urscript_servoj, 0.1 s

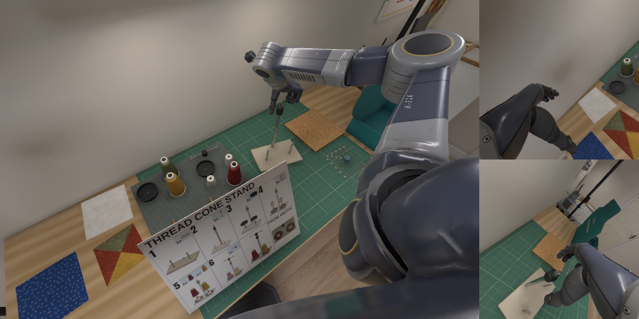R joints 44 96 -108 72 65 -83 106, 583 -395 252, 0 1 -100, 29 -96 -1, 80, tips 15 0 125, 24 95 126, 6 95 125, -10 40 66, -21 39 60. L joints 80 70 -55 109 68 -93 14, 443 380 370, 0 0 -100, -100 0 0, 96, tips 15 12 123, 21 -106 124, 4 -106 125, -13 -107 122, -28 -104 102. Torso joints 744. Base. Head -23 54. Camera 101 -28 735, 54 -23 -81, -39 -92 0
servoj([0.7715, 1.6813, -1.8913, 1.2546, 1.1431, -1.4433, 1.8484]) # right
rq_move(42) # right
set_thumb([0.015, 0.000, 0.125]) # right
set_index([0.024, 0.095, 0.126]) # right
set_middle([0.006, 0.095, 0.125]) # right
set_ring([-0.010, 0.040, 0.066]) # right
set_little([-0.021, 0.039, 0.060]) # right
servoj([1.3960, 1.2139, -0.9587, 1.8966, 1.1805, -1.6199, 0.2463]) # left
rq_move(0) # left
set_thumb([0.015, 0.012, 0.123]) # left
set_index([0.021, -0.106, 0.124]) # left
set_middle([0.004, -0.106, 0.125]) # left
set_ring([-0.013, -0.107, 0.122]) # left
set_little([-0.028, -0.104, 0.102]) # left
set_torso([0.744])
set_base([0.000, 0.000, 0.0000])
set_head([-0.3990, 0.9482])

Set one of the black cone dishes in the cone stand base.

servoj([0.7464, 1.7259, -1.8725, 1.2335, 1.1841, -1.4681, 1.8157]) # right
rq_move(6) # right
set_thumb([0.015, -0.008, 0.124]) # right
set_index([0.024, 0.101, 0.126]) # right
set_middle([0.006, 0.103, 0.125]) # right
set_ring([-0.010, 0.040, 0.065]) # right
servoj([1.3959, 1.2131, -0.9597, 1.8958, 1.1795, -1.6190, 0.2456]) # left
set_base([0.000, 0.000, -0.0001])
set_head([-0.3964, 0.9468])
